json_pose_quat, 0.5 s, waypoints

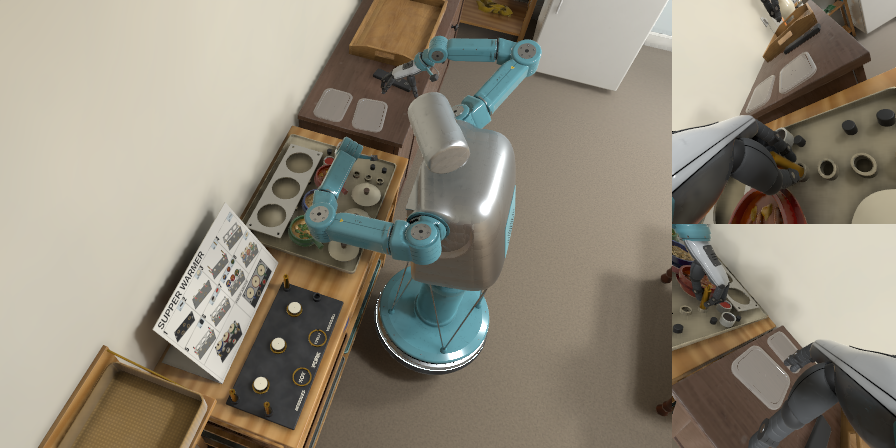R 360 -444 174, 0 0 -100, 99 17 0, 96, tips 15 -12 123, 21 106 124, 4 106 125. L 462 -150 48, 0 0 -100, -50 87 0, 7, tips 16 -35 124, 24 -58 126, 6 -56 125. Base. Camera 97 1104 1579, 17 -54 -82, -94 -34 3
{"right": {"position": [0.360, -0.444, 0.174], "rotation": [0.001, -0.645, -0.764, 0.000], "gripper": 0.096, "thumb": [0.015, -0.012, 0.123], "index": [0.021, 0.106, 0.124], "middle": [0.004, 0.106, 0.125]}, "left": {"position": [0.462, -0.150, 0.048], "rotation": [0.002, 0.260, -0.966, -0.002], "gripper": 0.007, "thumb": [0.016, -0.035, 0.124], "index": [0.024, -0.058, 0.126], "middle": [0.006, -0.056, 0.125]}, "base": [0.000, 0.000, 0.000]}

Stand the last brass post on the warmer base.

{"right": {"position": [0.360, -0.444, 0.175]}, "left": {"position": [0.459, -0.115, 0.142], "rotation": [0.001, 0.259, -0.966, -0.001], "gripper": 0.000, "thumb": [0.017, -0.045, 0.121], "index": [0.023, -0.051, 0.123], "middle": [0.005, -0.051, 0.123]}}
